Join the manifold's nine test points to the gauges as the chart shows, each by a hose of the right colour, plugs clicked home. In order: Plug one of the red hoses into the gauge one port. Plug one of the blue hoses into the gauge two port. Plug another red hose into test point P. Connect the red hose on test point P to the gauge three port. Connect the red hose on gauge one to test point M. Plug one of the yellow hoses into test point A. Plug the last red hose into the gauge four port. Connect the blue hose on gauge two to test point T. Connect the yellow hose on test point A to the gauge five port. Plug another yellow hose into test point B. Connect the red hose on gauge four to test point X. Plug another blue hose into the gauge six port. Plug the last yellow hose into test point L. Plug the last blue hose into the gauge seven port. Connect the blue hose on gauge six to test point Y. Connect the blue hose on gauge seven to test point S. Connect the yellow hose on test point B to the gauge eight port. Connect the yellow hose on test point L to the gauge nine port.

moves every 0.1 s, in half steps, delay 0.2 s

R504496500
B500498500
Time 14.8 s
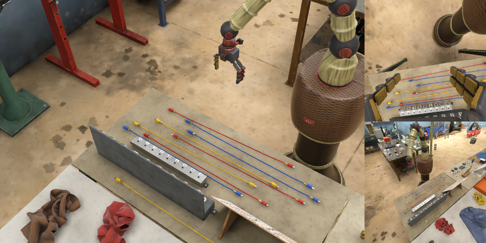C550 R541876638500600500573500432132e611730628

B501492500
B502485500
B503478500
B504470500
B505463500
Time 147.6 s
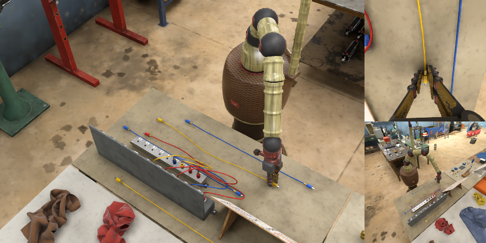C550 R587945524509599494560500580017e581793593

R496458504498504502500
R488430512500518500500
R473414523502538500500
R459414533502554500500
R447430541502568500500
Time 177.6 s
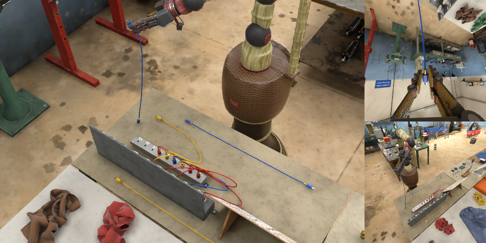C550 R445773604413548512486500401017e575742674

R587580444497508476500
R583586446495508474500
R577592450493506470500
R571596454493508468500
R567600458491510464500
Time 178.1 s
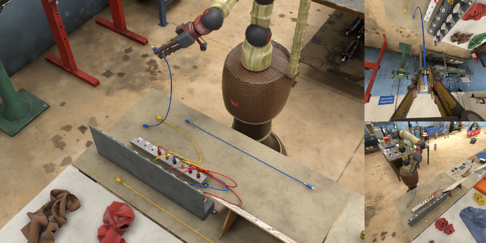C550 R470794588426565515480500402017e574743668

R559606461489510460500
R549608469487510458500
R535608477485514454500
R524608483483516452500
R510606486479520450500
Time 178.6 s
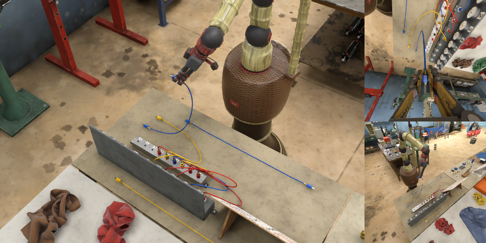C550 R486823577454588514471500404017e569745659

R500602490477522449500
R486594496475526451500
R476590499473528453500
R466582503469532455500
R458576505467536457500
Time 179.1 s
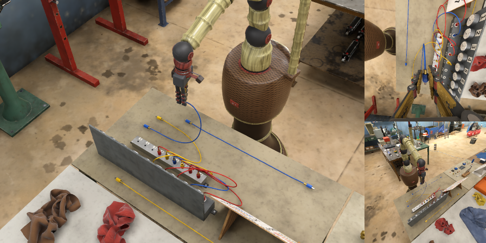C550 R486850573500600501452501412017e555751649

R450568507465538459500
R444566507463538463500
R440562507461540467500
R436560507459542469500
R434560506457544473500
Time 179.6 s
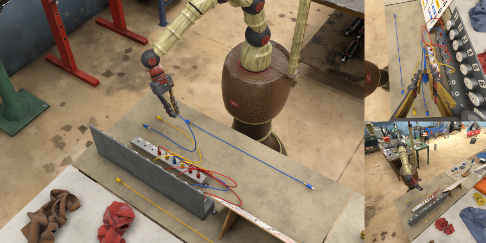C550 R474870573532588466427500432017e533762648

R432560504457544477500
R432560500456546481500
R430562494454546485500e428574518
R430566488454546489500e432582510
R430570480454548493500e434594500
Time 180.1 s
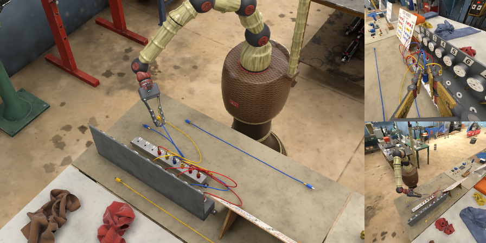C550 R455886572529558424406500465017e513777654

R435576468456546497500
R437578461460544499500
R449582453466536501500
R461582449472526503500
R477568455482516504500
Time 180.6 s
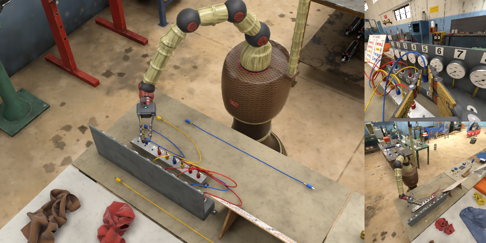C550 R437906564498522403400500502017e497802652

R491550470492510502500
R498524486
hold
R502498502500500500500
hold
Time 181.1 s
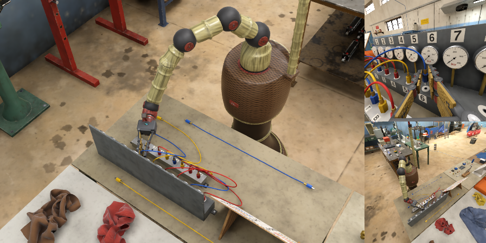C550 R432920554488511401401499512017e492823644

hold
R502508500498500500500
R504518500496500500500
R504518502
R504512502
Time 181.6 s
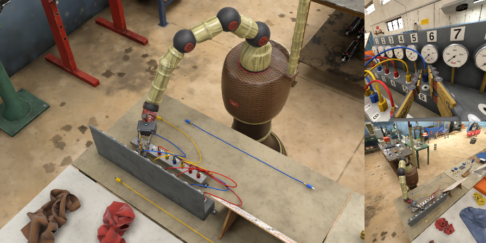C550 R433922555488510401401500512017e492825644

R504508500
R504510500
R506514502
R506520502
R508524502
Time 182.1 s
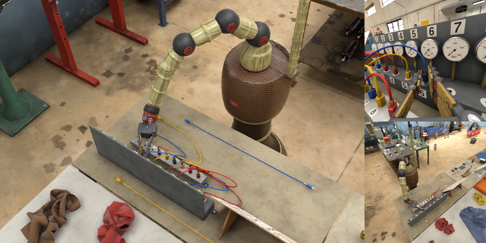C550 R433925555488508401401500512017e491829644

R508524502
R508526502
R508528500
R508526500
hold
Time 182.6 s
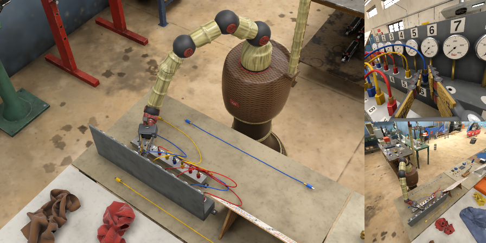C550 R433927555488506401401499512017e490833644

R506510502
R504502500
R504498500
R504494500
hold
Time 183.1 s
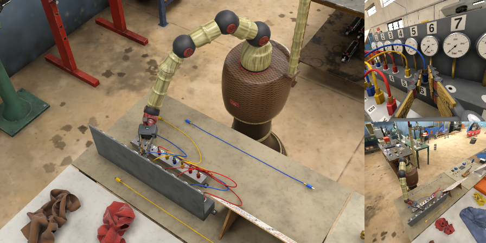C550 R432927554488508401401500512017e490832644

hold
R502494502
hold
R500492502
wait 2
R504496500
hold
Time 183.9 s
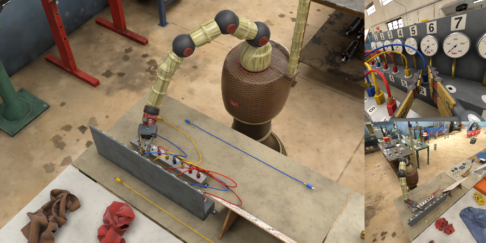C550 R432927554488509401401500512017e490831644

hold
hold
hold
hold
hold
hold
R502496500500500500511
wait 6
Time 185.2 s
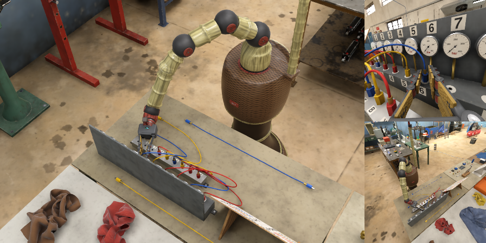C550 R432927554488509401401500512023e490831644

R504496500
R504496506
R505490526
R507480552
R510464574502500500500
R514448584506498498500
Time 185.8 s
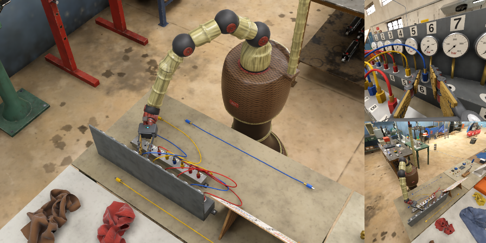C550 R433927557488509401401500512028e490830645

R516426582510498498500
R514408570514496498500
R513394550520494498500
R509388530526494497500
R508384506530494497500
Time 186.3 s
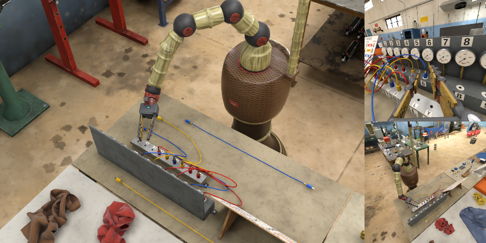C550 R435911578488516402401500512028e494809659

R506384488532492497500
R505388472538492497500
R505398458542494495500
R507410444546498495500
R510424432550500497500
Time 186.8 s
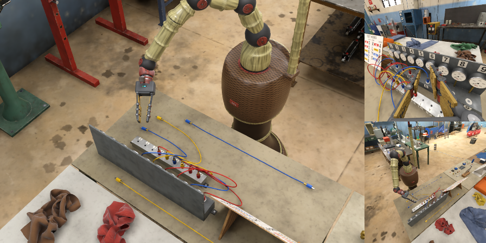C550 R437882579494543410400500507028e512777661

R510442422550504497500
R510460414550508495500
R510478406548512495500
R510494404546516495500
R512508406542518495500
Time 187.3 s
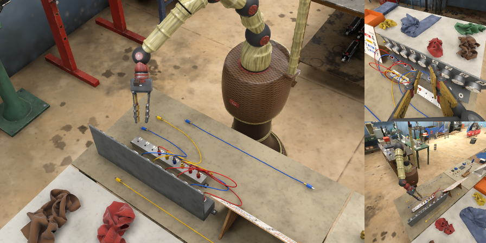C550 R440865560495579439400502510028e524763649

R512516414534520495500
R510518434524520495500
R507514458514514496500
R504504482506508498500
hold
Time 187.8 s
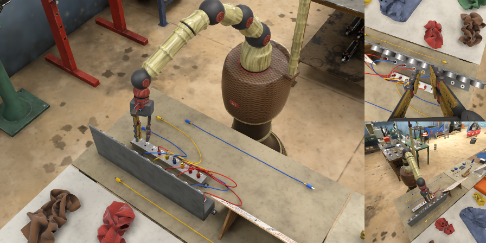C550 R442868537493596473404500527028e522774626

hold
hold
hold
hold
R500498502
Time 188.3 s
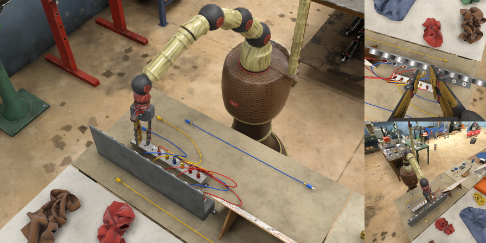C550 R443869534493597476405500530028e521777623

R500500502
hold
hold
hold
B501499500
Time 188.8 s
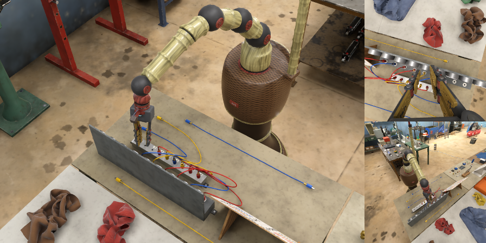C550 R443870534493597476405500530028e521777622

B505492500
B512482500
B519473500
B524466500
B527461500
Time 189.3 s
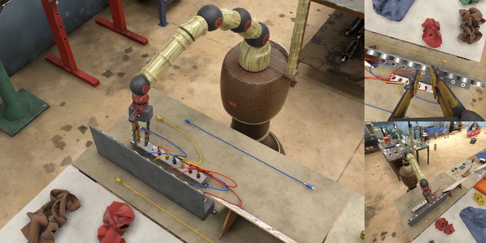C550 R439869534492597476405500530028e516778623

B528461499
B525465499
B520471500
B514480500
B507491500
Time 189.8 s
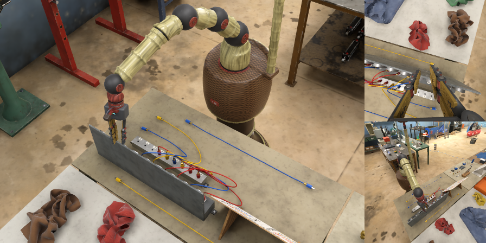C550 R413870538493597476405501530028e493777627

hold
hold
hold
hold
R492500502504486500500
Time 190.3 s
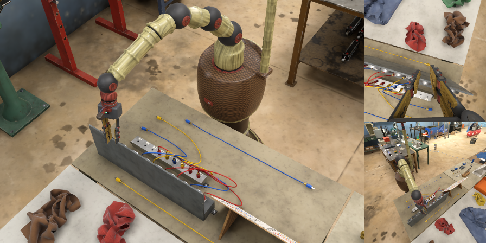C550 R409869539493597476405500530028e487777628

R492498500510468502500
R488500498514452506500
R486504496518442508500
R484504498520434512500
R484506498518430514500
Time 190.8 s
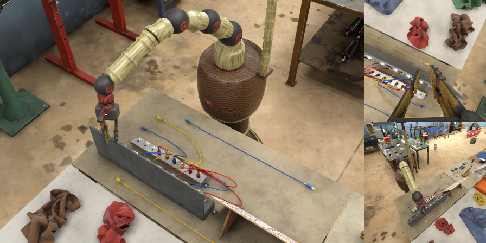C550 R406870538495598481400497509028e484782624

R484506502516430516500
R484510504514430518500
R484518506512430520500
R484532506510436520500
R488566504512458510500
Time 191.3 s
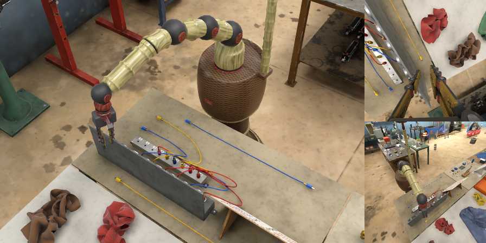C550 R401873537489599492417487445028e482790618

R496598502512480498500
R498620500512494492500
R498620502512498490500
R502618504510500492500
R502614506508500494500
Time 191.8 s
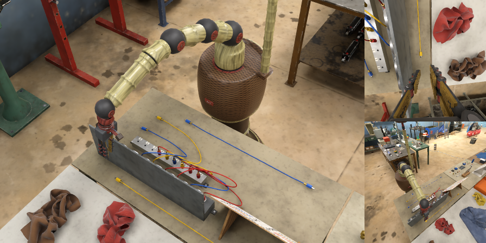C550 R399894537486599499441491420028e478802613

R504608506
R502600506502500500500
R502578504
R502556504
R502524504498500500500
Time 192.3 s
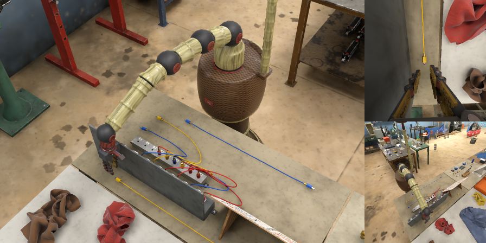C550 R398925537492599506441500419028e473825607

R502504506
hold
R502496504
R504500502
R516510494
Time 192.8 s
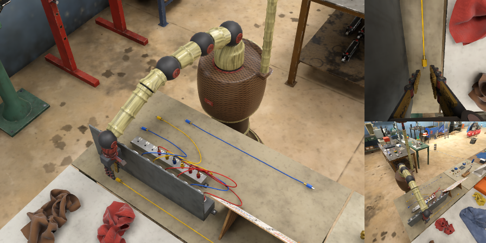C550 R398933537492599506441500419028e472830606

R530520485
R532530483500502502500
R526532487
R516530496
R506524502
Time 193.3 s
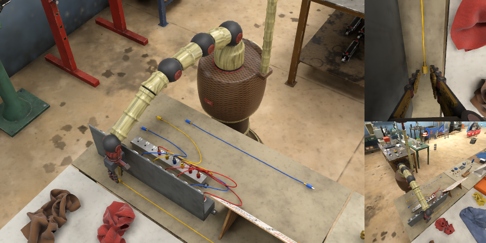C550 R403938533491599506441500419028e475832604

R502516506
R502510504
R502504504
hold
hold
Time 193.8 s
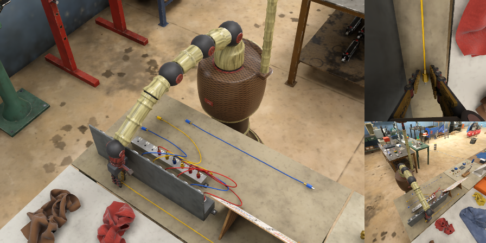C550 R405945532491599506441500420028e475836603

R502502504500500498472
hold
R504502506
hold
hold
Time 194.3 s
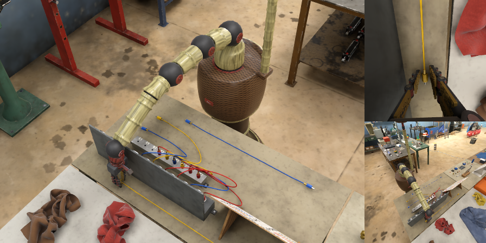C550 R404945532492599506440500420028e475837603

hold
hold
hold
hold
hold
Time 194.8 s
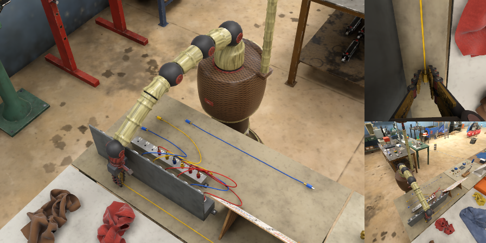C550 R405945532491599506440499420017e475837603

R504486506
R504462506
R500428504
R500398504
R502382506500500500500
